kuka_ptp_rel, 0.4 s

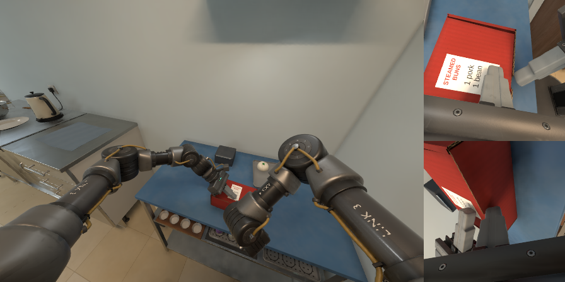R joints 91 -10 -133 119 -75 -67 144, 478 -19 74, 73 25 -64, -68 18 -71, 0. L joints 74 21 -94 80 -42 24 47, 528 -17 92, -19 -75 -63, -97 25 -1, 0. Torso joints 777. Base. Camera 136 16 670, 80 14 -58, 17 -99 0

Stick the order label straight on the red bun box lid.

R: PTP_REL {A1 0.00, A2 0.00, A3 0.02, A4 -0.05, A5 0.11, A6 0.03, A7 -0.15}
L: PTP_REL {A1 0.01, A2 0.16, A3 -0.13, A4 0.27, A5 0.18, A6 -0.06, A7 0.09}
L: GRIP(0.4)
